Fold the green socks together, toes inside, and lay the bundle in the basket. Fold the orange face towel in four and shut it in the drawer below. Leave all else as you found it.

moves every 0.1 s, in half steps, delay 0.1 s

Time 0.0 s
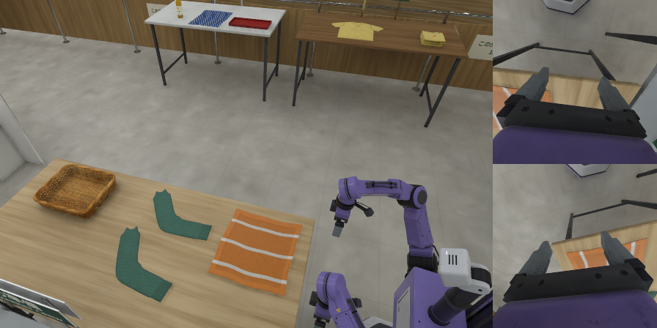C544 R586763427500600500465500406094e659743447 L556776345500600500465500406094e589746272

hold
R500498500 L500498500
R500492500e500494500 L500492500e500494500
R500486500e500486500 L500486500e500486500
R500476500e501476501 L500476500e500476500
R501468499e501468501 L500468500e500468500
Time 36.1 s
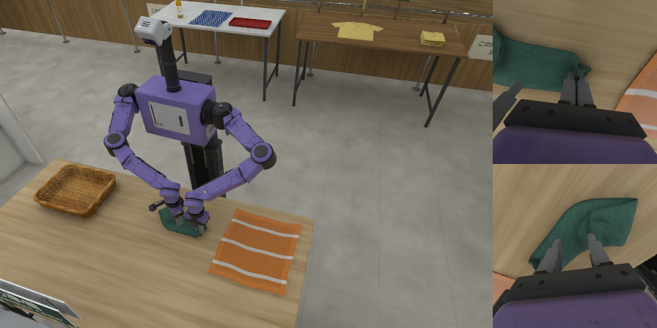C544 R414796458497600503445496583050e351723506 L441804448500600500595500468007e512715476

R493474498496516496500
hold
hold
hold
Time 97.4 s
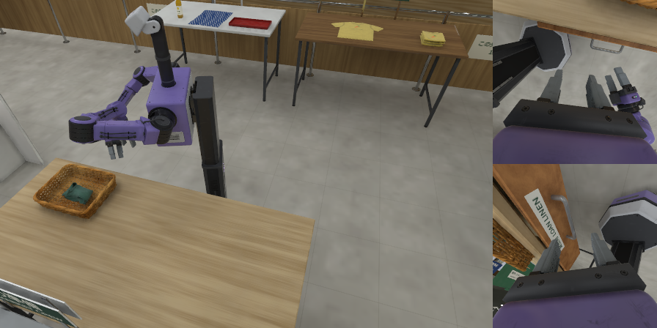C544 R302814581516577438524558578060e339729671 L339768558500600500405500530047e341682480

hold
hold
hold
hold
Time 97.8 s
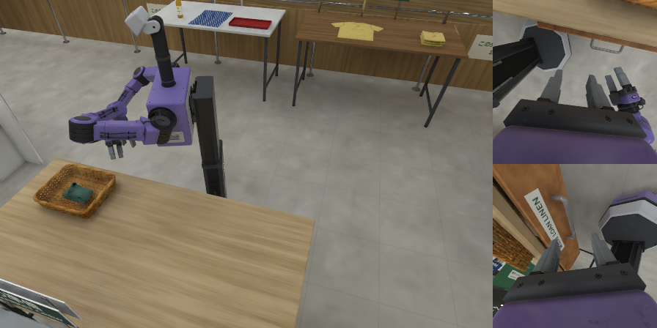C544 R302814581516577438524558578060e339729671 L339768558500600500405500530047e341682480

done
